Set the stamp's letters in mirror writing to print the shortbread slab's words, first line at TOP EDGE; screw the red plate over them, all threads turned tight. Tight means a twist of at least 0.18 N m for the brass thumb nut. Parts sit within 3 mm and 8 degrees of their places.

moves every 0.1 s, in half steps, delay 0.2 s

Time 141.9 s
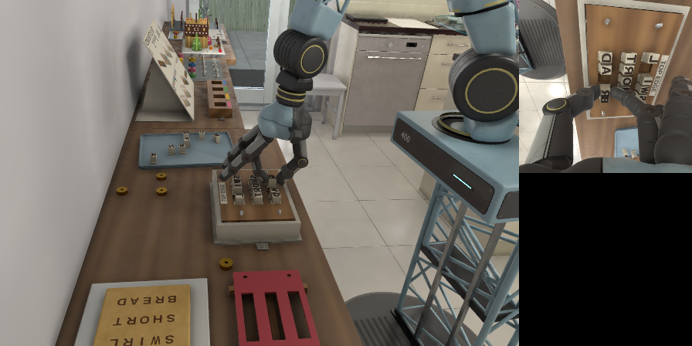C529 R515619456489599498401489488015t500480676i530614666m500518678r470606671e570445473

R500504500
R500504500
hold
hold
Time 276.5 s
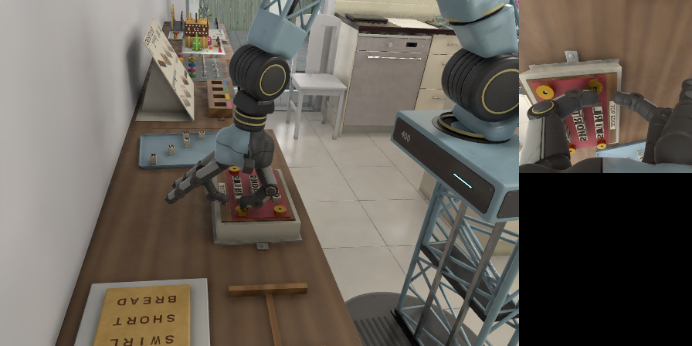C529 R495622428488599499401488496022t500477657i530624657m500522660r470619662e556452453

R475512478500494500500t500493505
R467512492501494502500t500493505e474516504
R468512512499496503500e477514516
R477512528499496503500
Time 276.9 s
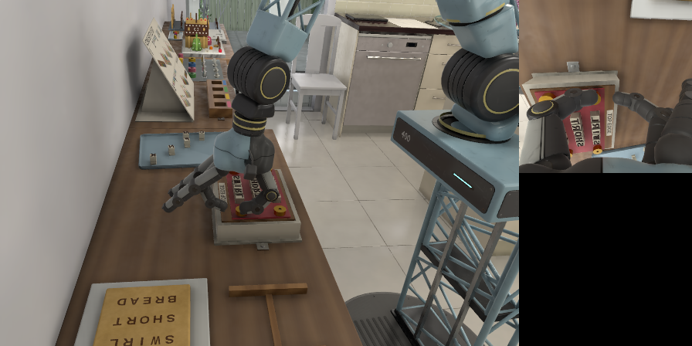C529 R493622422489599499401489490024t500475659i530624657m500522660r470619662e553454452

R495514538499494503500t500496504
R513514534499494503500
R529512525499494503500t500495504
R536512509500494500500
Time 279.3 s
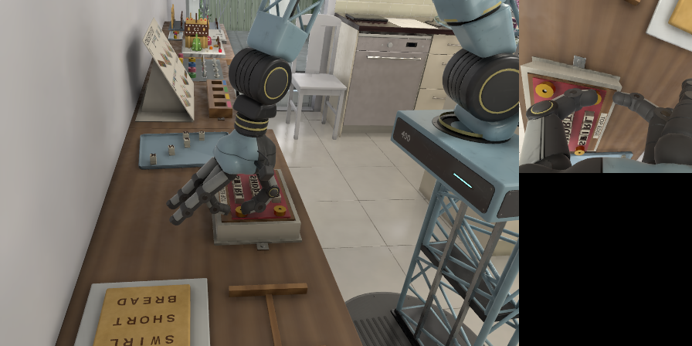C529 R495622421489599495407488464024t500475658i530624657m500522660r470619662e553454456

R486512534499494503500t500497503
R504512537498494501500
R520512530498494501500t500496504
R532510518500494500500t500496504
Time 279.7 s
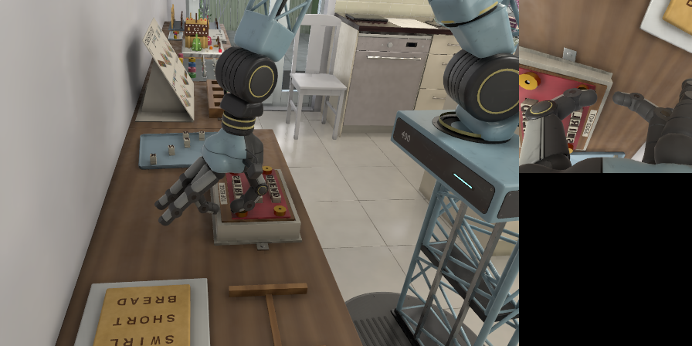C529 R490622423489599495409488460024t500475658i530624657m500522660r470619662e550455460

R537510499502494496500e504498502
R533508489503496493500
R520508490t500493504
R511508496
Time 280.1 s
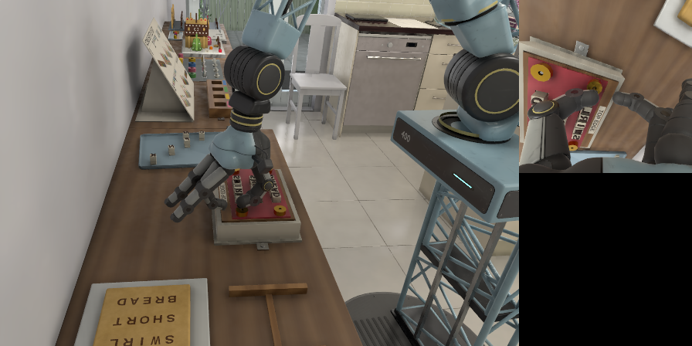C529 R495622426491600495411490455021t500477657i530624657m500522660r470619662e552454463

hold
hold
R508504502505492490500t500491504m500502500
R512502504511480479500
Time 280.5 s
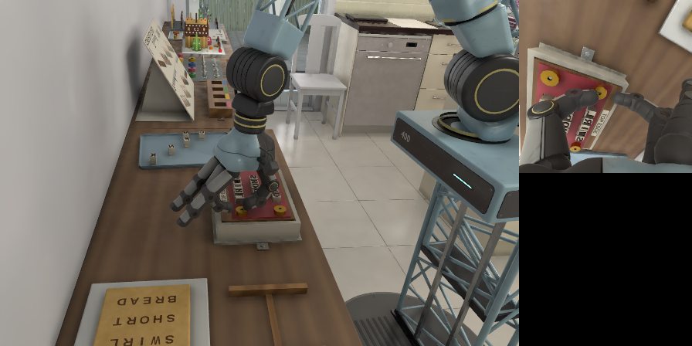C529 R497622425493600496411492455022t500477658i530624657m500522660r470619662e552454462

R508504502508462486500t500492502
R505506501501450497500t500497500
R504504500499462503500t500503497
Rt500505497
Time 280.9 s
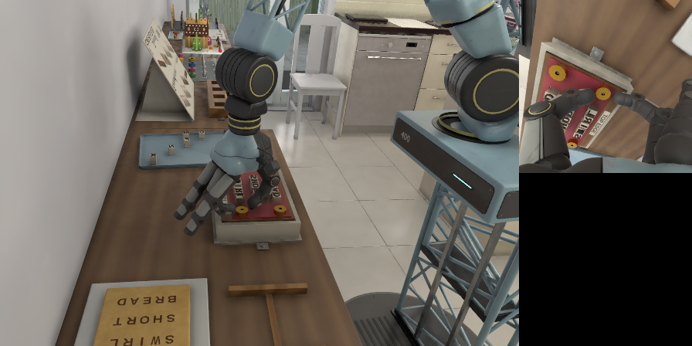C529 R498623426502600500422501438032t500469661i530624657m500524660r470619662e548457466

hold
Rt500503499
hold
hold
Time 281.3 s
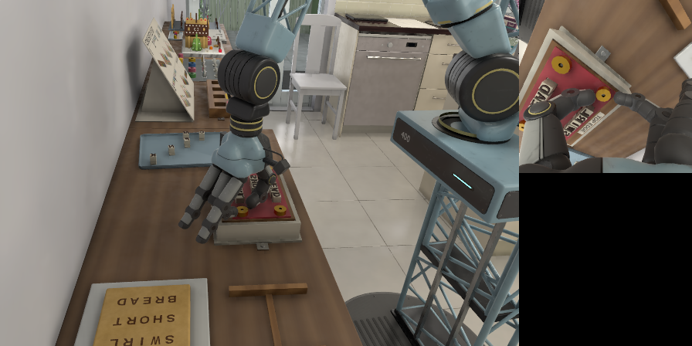C529 R499623425500600500430500429028t500472658i530624657m500524660r470619662e548457466

hold
R502500503t500503500m500497500
R500500504t500504500m500495500
Rt500504500
R500500500499502498500t500504500m500495500
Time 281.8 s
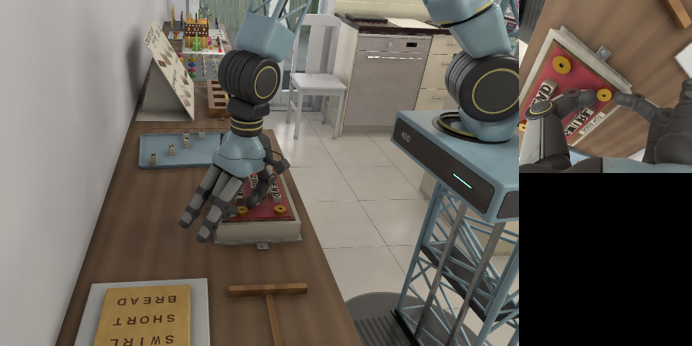C529 R499623426500600500429500429025t500474658i530624657m500523660r470619662e548457466

R500500500499510498500t500504500m500495500
R501500502498518501500m500495500
R500500500498522501500t500501499m500496498
R500502500500522500500t500506495i500494505m500487492r500503498
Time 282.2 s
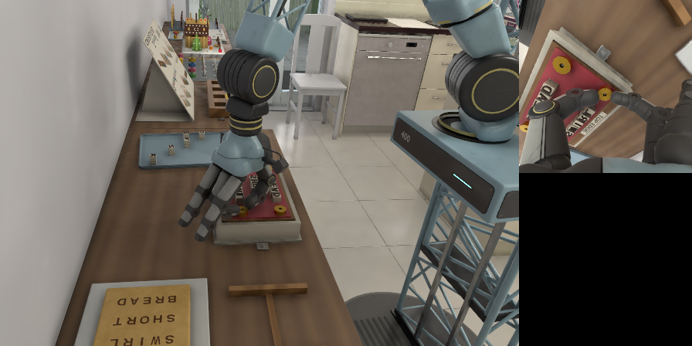C529 R499623426501600499426500433018t500478659i530624657m500518661r470619662e548457467

R500502500502522499500t500512492i500493506m500479487r500499501
R501500502500522500500t500514492i500492506m500478486r500495504
R501500502500522500500t500515492i500492506m500476486r500492506
R501500502500522500500i500492506r500492506
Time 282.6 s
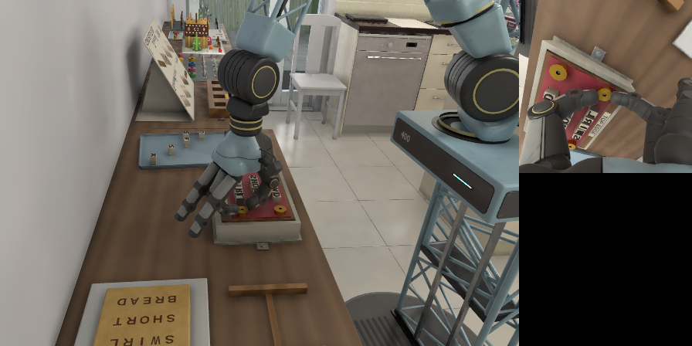C529 R499623426501600500416500445018t500477658i530619661m500518660r470619662e549457464

R500500500500522500500i500492505r500494504
R500500500500522500500i500492505r500493504
R500502500500522500500i500492505
R500502500500522500500i500492505r500494504
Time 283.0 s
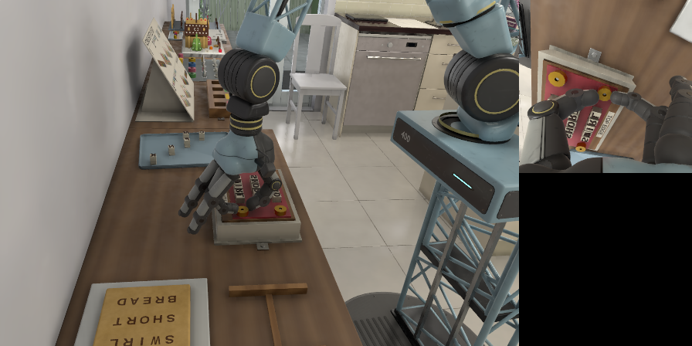C529 R499623426501600499409500459018t500477659i530610668m500518661r470610669e549456462

R500502500500524500500i500492505r500493504
R500502500500524500500i500491504
R500502500500522500500r500497501
R500502500500522500500i500495502r500498501
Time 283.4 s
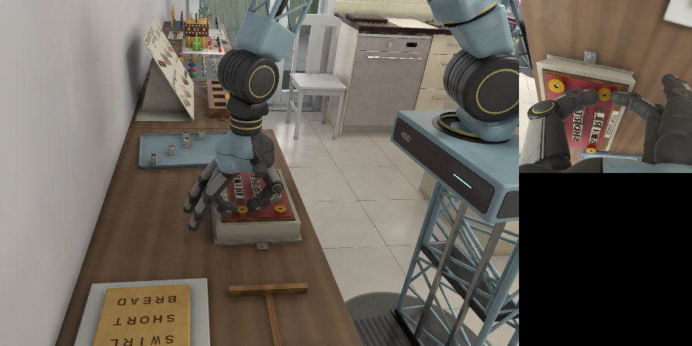C529 R499623426501600499403501476018t500477659i530599674m500518661r470601674e550456460

R500502500500524500500r500497501
R500502500500524500500
R500502500500524500500
R501502502500524500500r500497501
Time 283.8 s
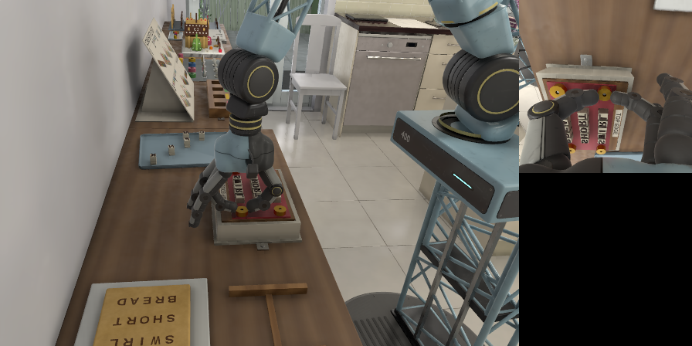C529 R499623426501600499401501489018t500477659i530595676m500518661r470598675e550455458

R501502502500518500500
R500502500500512500500
R500502500500510500500
R500502500500508500500
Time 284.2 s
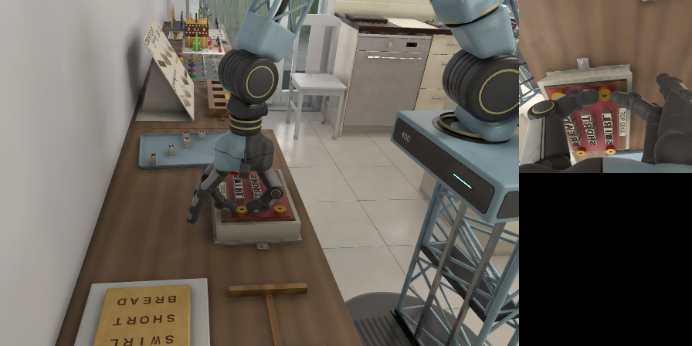C529 R498623426501600499400501502018t500477659i530595676m500518661r470595676e551455456

R500502500500508500500
R501502502500510500500
R501502502500516500500
R500502500500520500500
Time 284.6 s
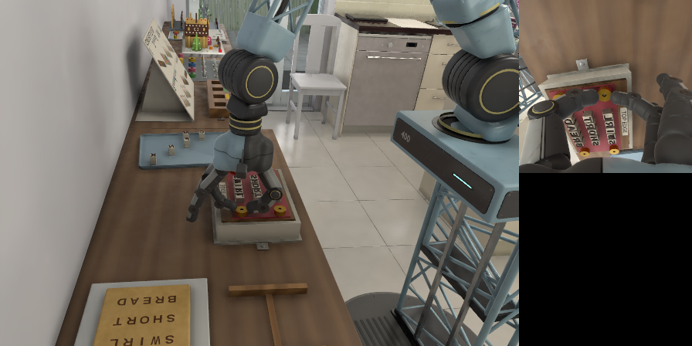C529 R498623426501600499400501508018t500477659i530595676m500518661r470595676e551455456

R500502500500522500500
R500500500500522500500
hold
R500500500500506500500
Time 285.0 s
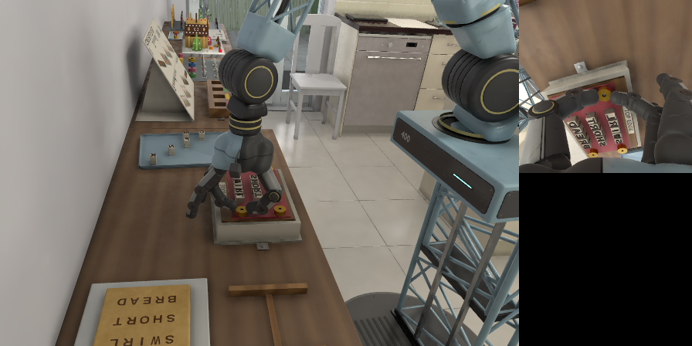C529 R498624426501600499402501521017t500477659i530595676m500517661r470595676e552455454

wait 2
Rt500508496m500487494
Rt500500499m500499500
Rt500499500m500501500
hold
Rt500498500m500502500
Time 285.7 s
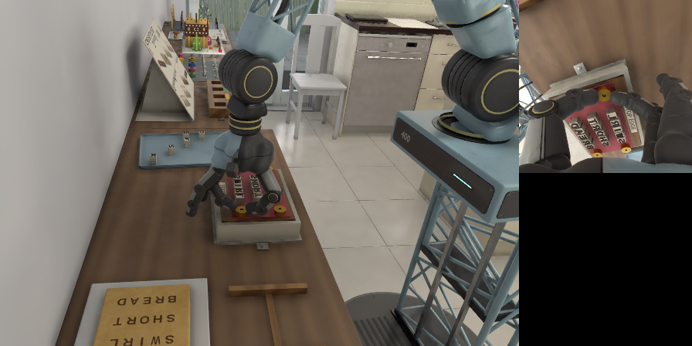C529 R498623426501600499403501525017t500477659i530595676m500517661r470595676e552455453

Rm500502500
Rt500495500i500514493m500506500r500514493
Rt500493500i500517491m500509500r500520489
Rt500491500i500517490m500511499r500522486
Rt500490500i500516489m500511499r500516489
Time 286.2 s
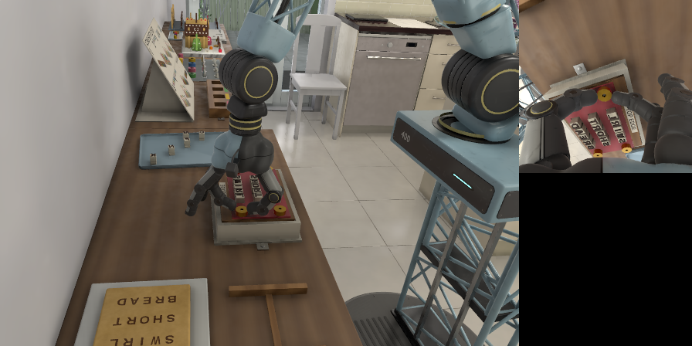C529 R498624426501600499403501525024t500474658i530601673m500521661r470601673e552455453

Rt500489506i500514490m500511504r500511491
Rt500488511i500511492m500512510r500507494
Rt500489515i500506495m500510514r500503497
Rt500492512m500509512r500505496
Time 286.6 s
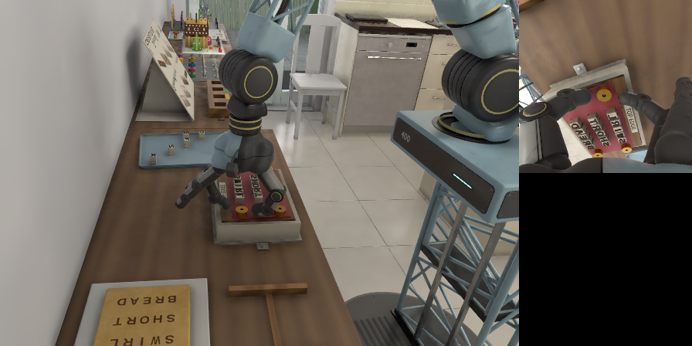C529 R498624426501600499403501525048t500463661i530621660m500535662r470622660e552455453

hold
Rt500491505i500502498
Rt500491503
Rt500491501
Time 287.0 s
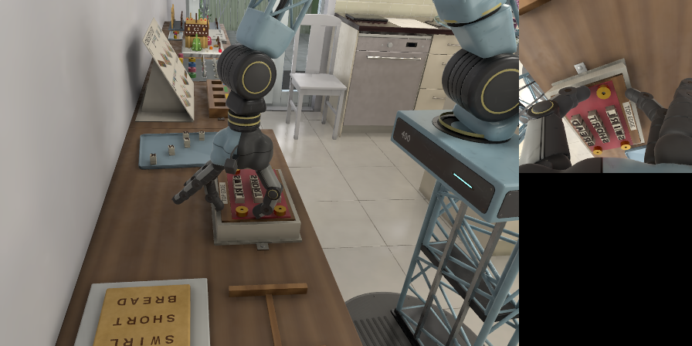C529 R498622427502600499403502525061t500462671i530623659m500546676r470624658e552454454

R504516500t500490500
Rt500488501
Rt500486502
Rt500484504
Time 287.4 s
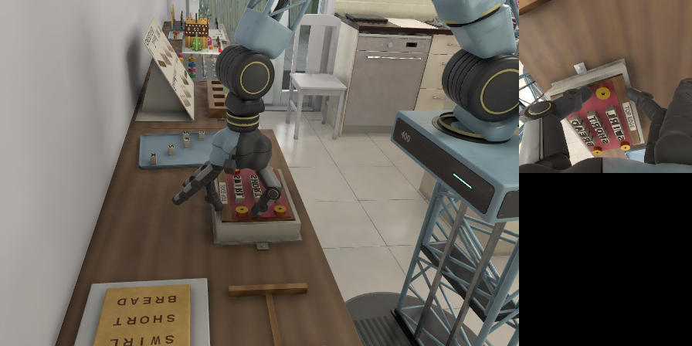C529 R498622426502600499403502525059t500464670i530623659m500546676r470625657e552454454

Rt500484504
Rt500483505
Rt500483505
Rt500484505
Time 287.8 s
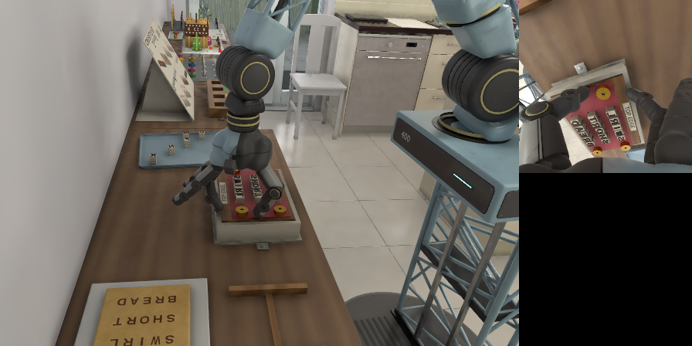C529 R498622426502600499403502525063t500459670i530623659m500546676r470625657e552454454

Rt500484504
R505512501t500486504
R505508501e501498497
R505500501e508494498
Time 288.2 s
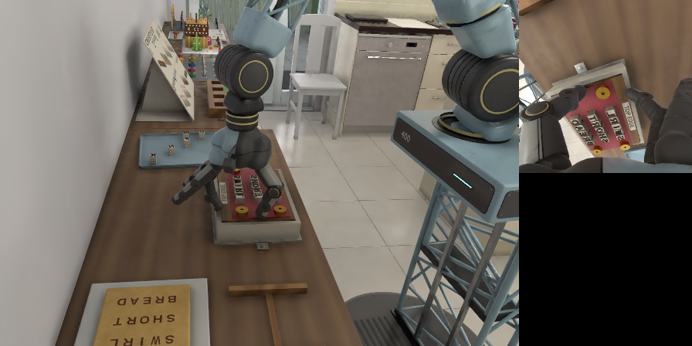C529 R498621426503600499403503525069t500453673i530623659m500546676r470625657e552454455

R503480501t500497501e523484500
R502444499t500504499
R501422495t500508498
R504416488t500508498
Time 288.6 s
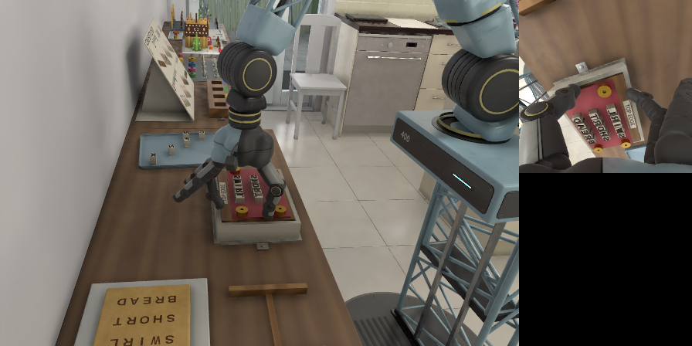C529 R498619426501600499403501525080t500443676i530623659m500546676r470625657e554453455

R506416475
R508416463
R509426457
R512444458
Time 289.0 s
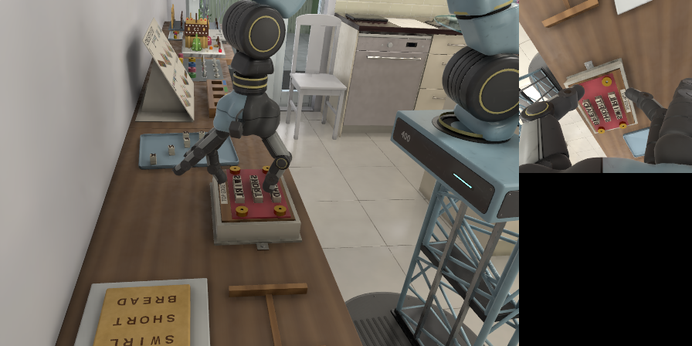C529 R499601423500600499403500525072t500451674i530623659m500546676r470625657e567446456

R508466467
R503486482
R500498493
R501502497
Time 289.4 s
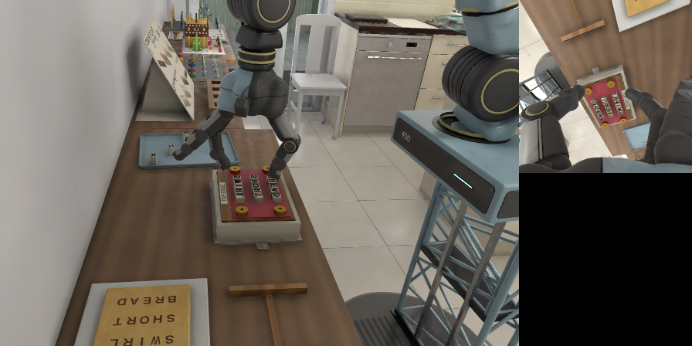C529 R501591415500600499403500525071t500452674i530623659m500546676r470625656e576442454

hold
hold
hold
hold
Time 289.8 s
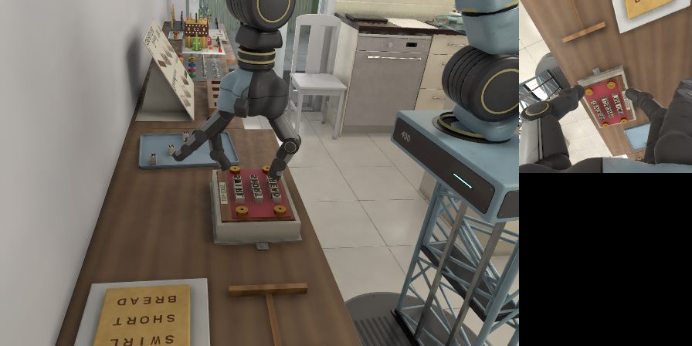C529 R501591415501600499403501525071t500452674i530623659m500546676r470625656e576442454

hold
hold
hold
hold
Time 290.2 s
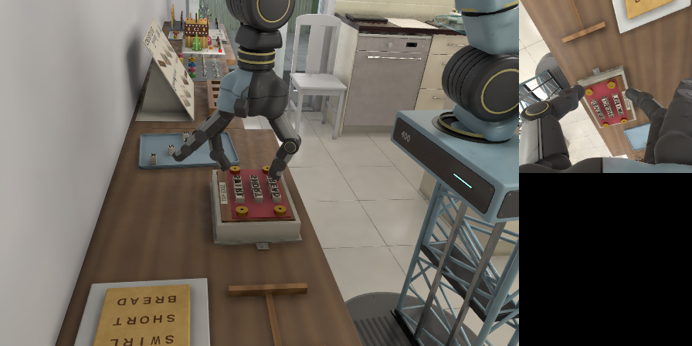C529 R501591415501600499403501525071t500452674i530623659m500546676r470625657e576442454

hold
hold
hold
hold
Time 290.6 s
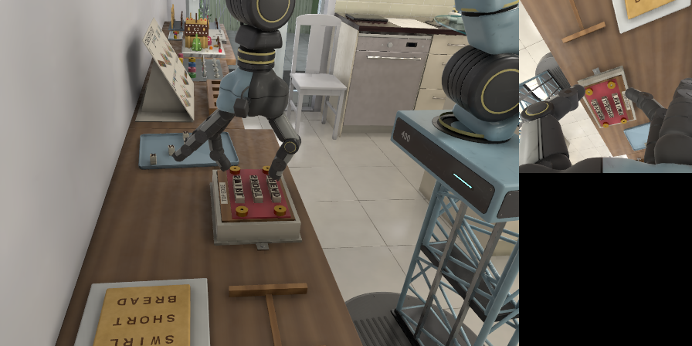C529 R501591415501600499403501525071t500452674i530623659m500546676r470625657e576442454

done
